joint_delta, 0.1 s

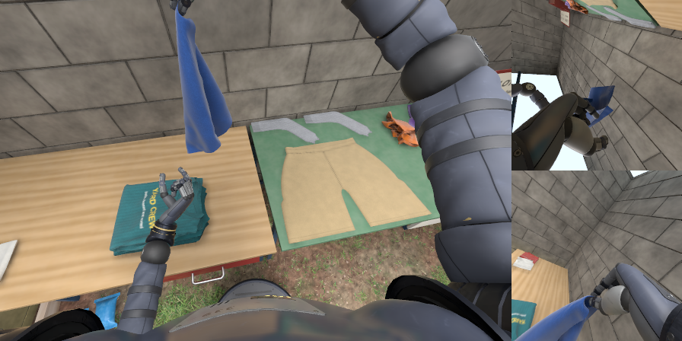R joints 96 18 -61 76 105 -56 -15, 577 95 1483, 14 48 -87, 24 83 50, 0, tips 13 39 125, 17 50 125, 6 45 63, -10 43 56, -22 42 51. L joints -23 6 0 105 -27 39 -74, 464 212 1115, 81 27 53, -32 95 1, 22, tips 15 -21 125, 15 -73 126, 6 -44 74, -10 -40 66, -21 -39 59. Torso joints 896. Base. Head -5 55. Camera 122 -6 1597, 57 -5 -82, -9 -100 0

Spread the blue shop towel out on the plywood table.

R501499501498501499499500t506536483i507467482m500499501r500500500l501499500 L523479468461528533407499t500500500i500500500m500500500r500500500l500500500 B500500500 E501500
